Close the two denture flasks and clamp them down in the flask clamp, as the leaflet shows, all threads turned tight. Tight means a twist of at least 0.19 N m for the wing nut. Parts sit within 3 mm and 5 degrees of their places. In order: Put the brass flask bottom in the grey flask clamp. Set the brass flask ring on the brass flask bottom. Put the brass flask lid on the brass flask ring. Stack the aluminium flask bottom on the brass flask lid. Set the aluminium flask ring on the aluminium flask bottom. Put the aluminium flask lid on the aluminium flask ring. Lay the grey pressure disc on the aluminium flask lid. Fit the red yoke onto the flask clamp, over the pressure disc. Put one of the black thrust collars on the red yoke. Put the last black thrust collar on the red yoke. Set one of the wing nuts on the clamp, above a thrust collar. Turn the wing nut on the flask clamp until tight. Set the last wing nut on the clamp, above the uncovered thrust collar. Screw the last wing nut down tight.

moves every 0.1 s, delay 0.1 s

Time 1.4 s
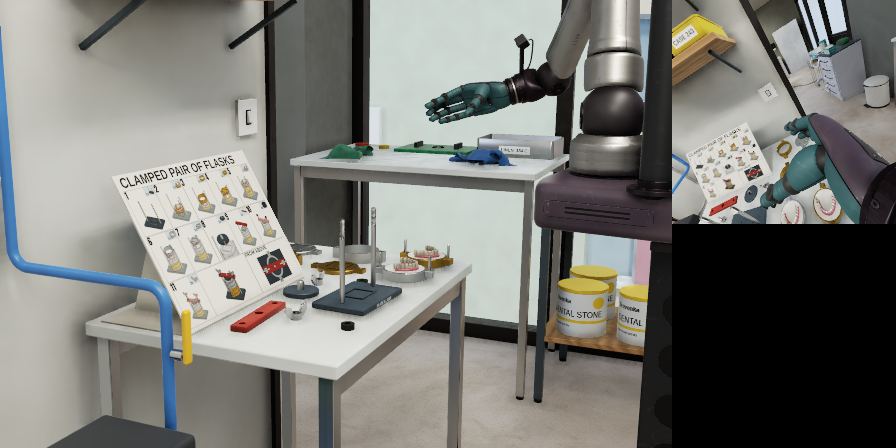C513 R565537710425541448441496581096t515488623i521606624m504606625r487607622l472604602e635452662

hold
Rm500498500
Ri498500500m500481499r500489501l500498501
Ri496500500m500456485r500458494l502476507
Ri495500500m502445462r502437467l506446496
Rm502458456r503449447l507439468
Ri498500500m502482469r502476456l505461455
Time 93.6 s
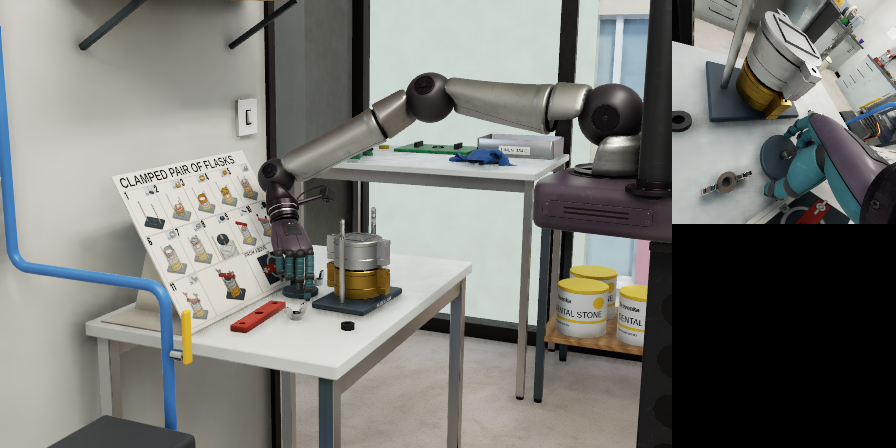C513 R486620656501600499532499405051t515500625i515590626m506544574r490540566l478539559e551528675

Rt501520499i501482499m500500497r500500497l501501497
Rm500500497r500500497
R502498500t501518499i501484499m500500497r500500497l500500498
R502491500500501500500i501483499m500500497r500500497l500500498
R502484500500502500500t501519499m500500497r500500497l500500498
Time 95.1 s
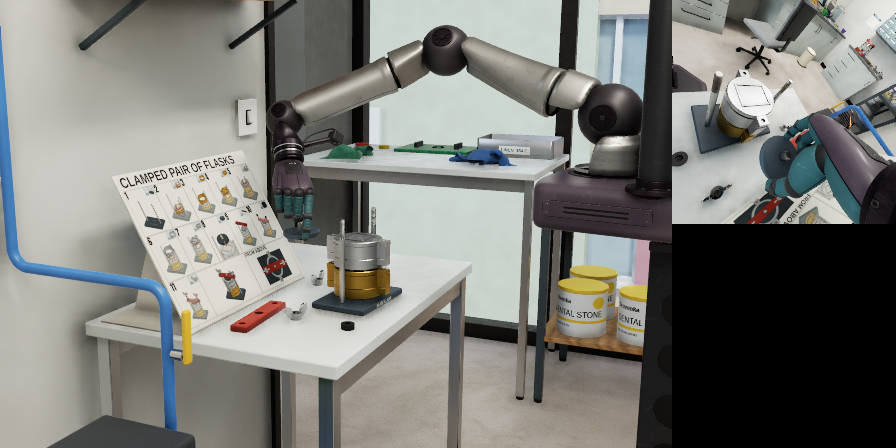C513 R488589656500600499518499402045t515505625i515586626m506545563r490542556l478542551e559505680

R545484482500510500500
R555492475500509500500
R558498471500509500500
R552500474499507500500
R542501479499506500500
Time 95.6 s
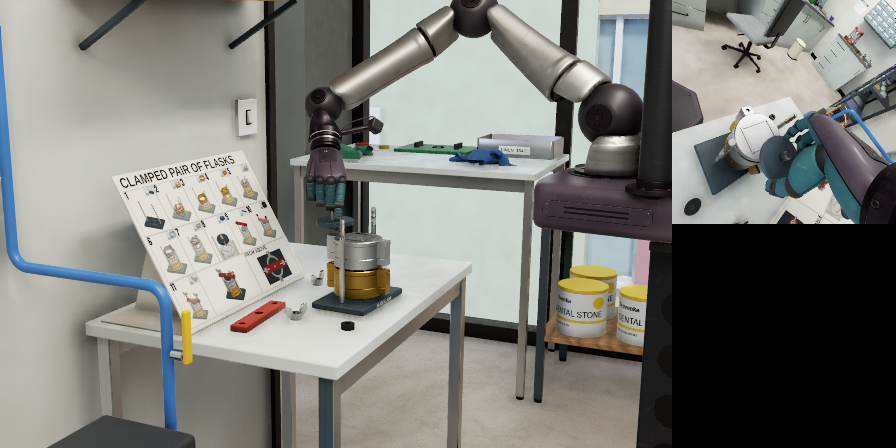C513 R505584647500600499504499400045t515505625i515586626m506545563r490543556l478542551e573487683

R529502486
R516505492
R508507497
R502508499
R502507500
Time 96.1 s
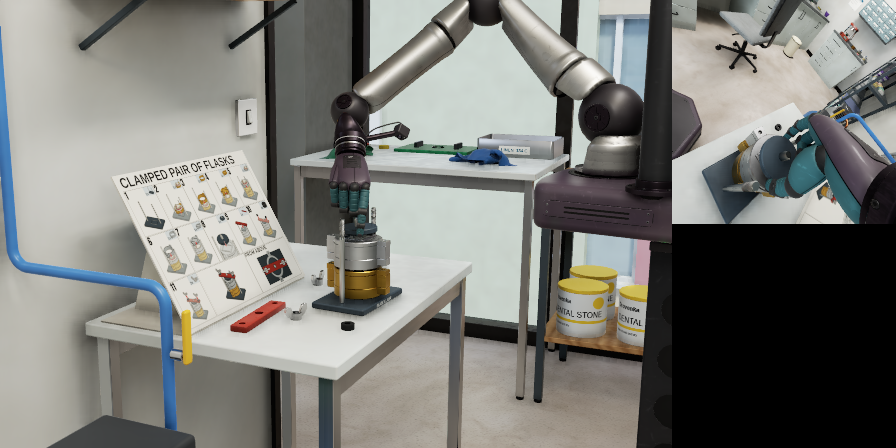C513 R514586642500600499500499400045t515505625i515586626m506545563r490543556l478542551e579481684

R501506500
R501504500
hold
hold
R501503501500499500500
R501502501500497500500
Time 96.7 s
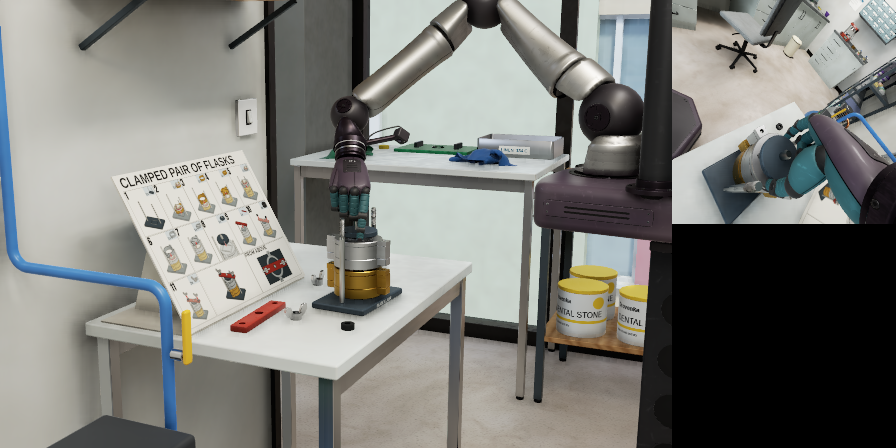C513 R514588642500600499500499400045t515505624i515586626m506545563r490543556l478542551e579482684

R501502501500492500500e493505496
R501502501500487500500
R501502500500484500500
R501502500500482500500
R502502500500481500500
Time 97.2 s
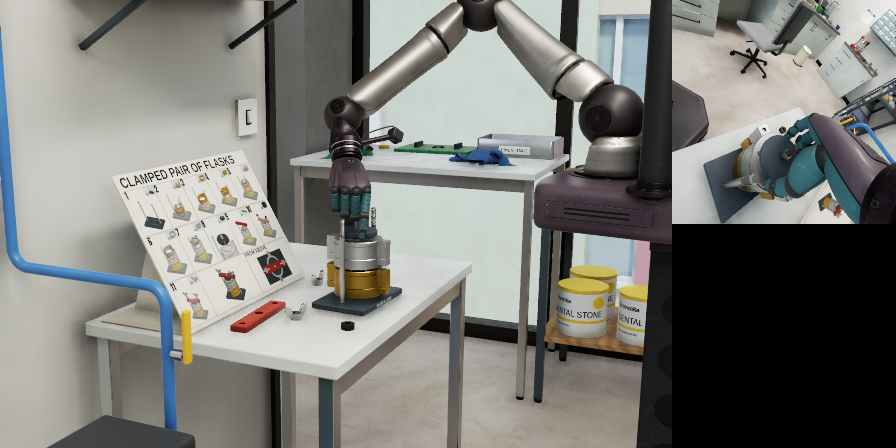C513 R514588642500600498514498401045t516506624i515586626m506545563r490543556l478542551e576484683

R502502500500481500500
R502502501501481500500
R501502500501481500500
R501501500500481500500
R501501500500481500500
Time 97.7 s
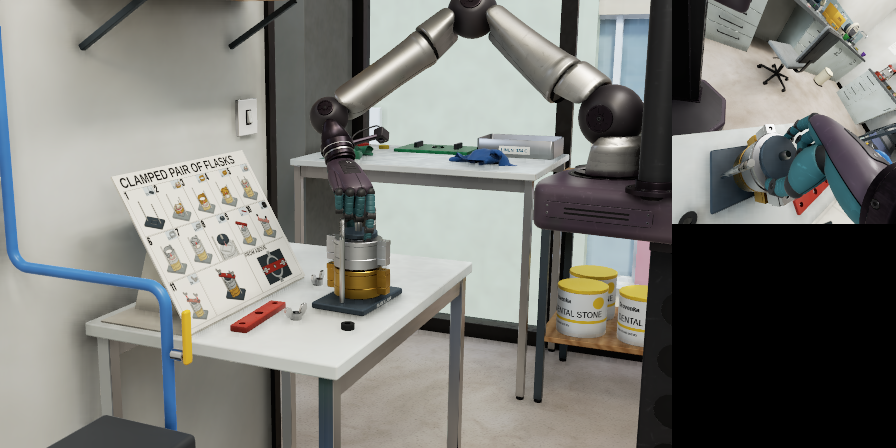C513 R514588642500600499538499408045t516506624i515586626m506545563r490543556l478542551e572487681

R502501500500481500500t497518499
R502501500500484500500
R502501500499494499500
R501501500499506499500t494518499i503483499
R501501500500516500500
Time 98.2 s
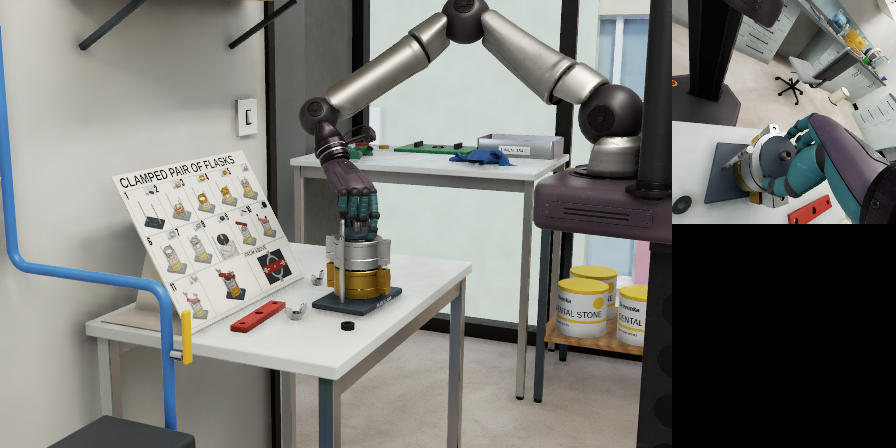C513 R514588642501600499554499416045t518506624i514586626m506545563r490543556l478542551e568490680

R502501500500520500500
R502501500500515500500
R501501500499509500500
Rt503518500
hold
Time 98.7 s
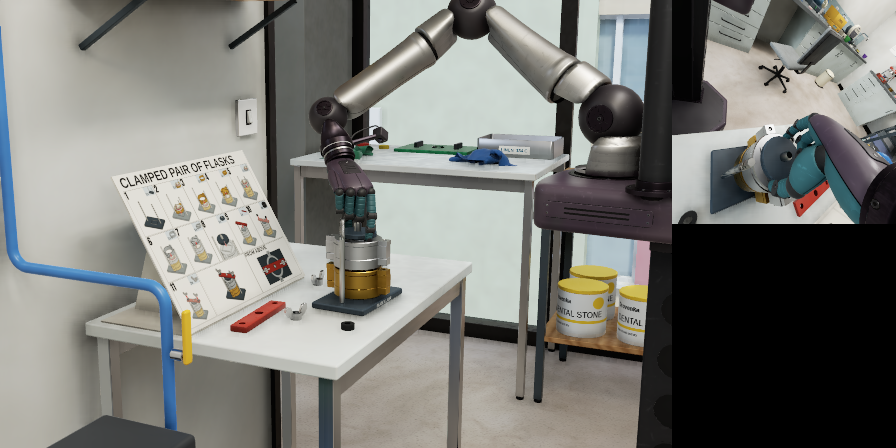C513 R515588643501600499537499407044t510506624i516586626m506545563r490543556l478542551e572488682

Rt505518500
hold
R501501500500501500500
R501501500500502500500t505519499
R500501500500503500500
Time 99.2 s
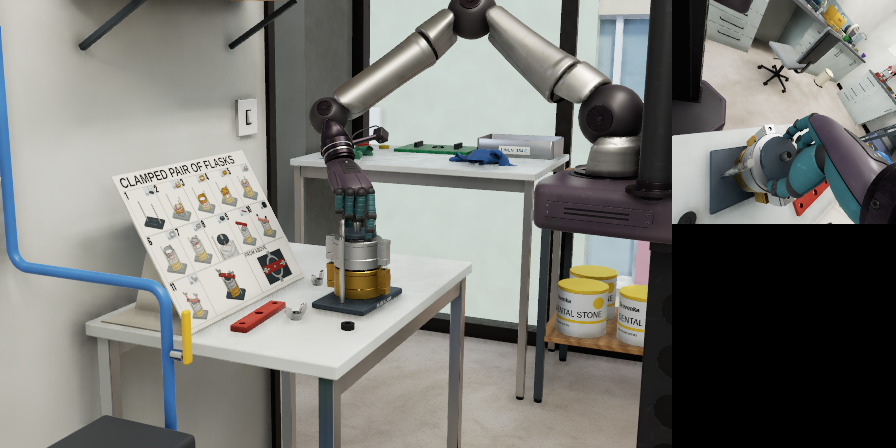C513 R514588642501600499537499407045t512505624i516585626m506545563r490543556l478542551e572488682

R500500500500503500500
R500500500500503500500
hold
Rt505519499i499484499
hold
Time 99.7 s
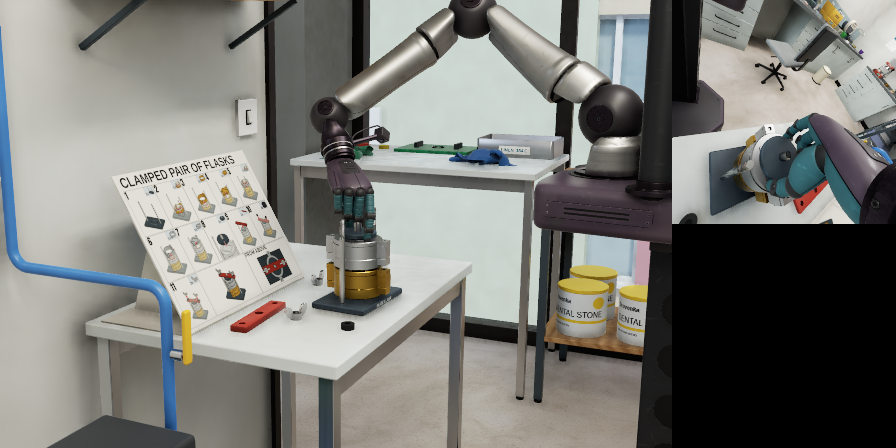C513 R514588642501600499534499406045t513505624i517586626m506545563r490543556l478542551e572487682

hold
Rt502509500i500492500
Rt499500500i501500500
Rt499497500i500502500
R501499500t499496500i500504500
R501498500t500494500i499507500m500499503r500499502l500499501
R501495500500501500500t501494500i499507500m500499507r500496503l501498505
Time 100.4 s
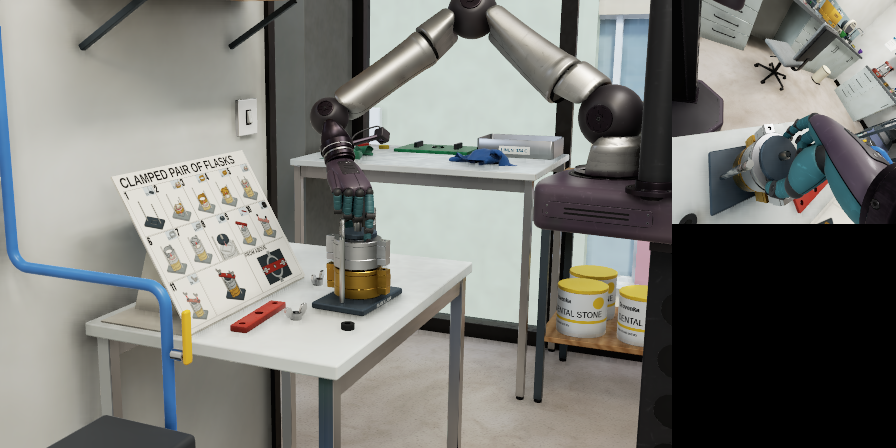C513 R514588642501600499533499406050t513502624i516589626m506545563r490543556l478542551e572487682

R502486500500505501500t501496500i499504500m500498507r500499505l500499503
R502475500500510502500t501500500m500499507r500499503l501499505
R501464500500517503500m500500505r500501505l500499504
R499458499499521503500
R496464497500524503500r500501503l500499502
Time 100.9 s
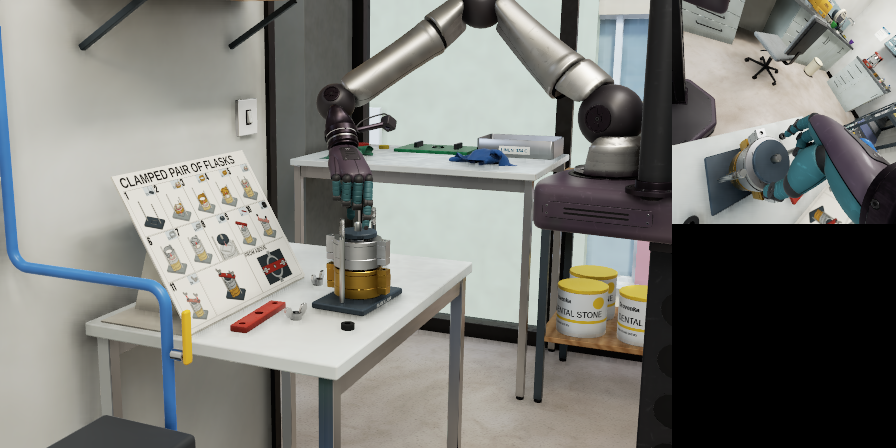C513 R514580642499600499522500402056t515498624i515595626m506543573r490541562l478540558e577482681

R492474494500525503500m500500501r500500502
R487486492500525503500l501500501
R485494490500525504500
R483500489501525504500r500499501
R482504488501526504500
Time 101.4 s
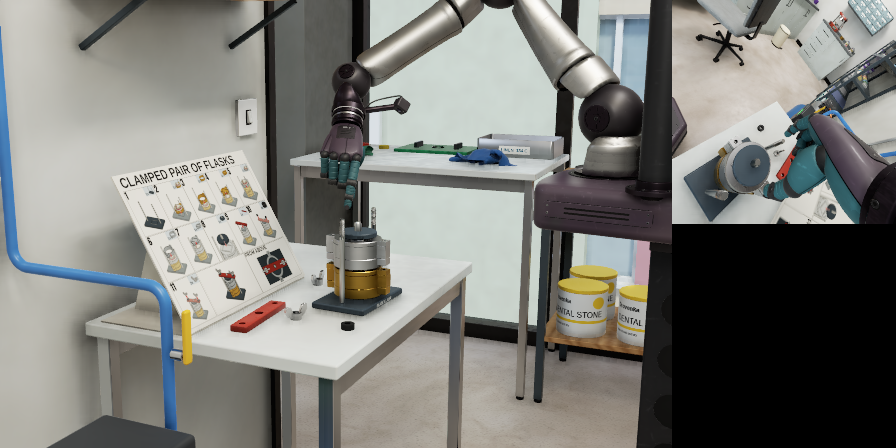C513 R509572639494600501487500401055t515498624i515595626m506543574r490541565l479539559e585473679

R480507487502526504500
R480510487501526504500
R479511487502525504500
R479512487501525504500
R479512486502525504500
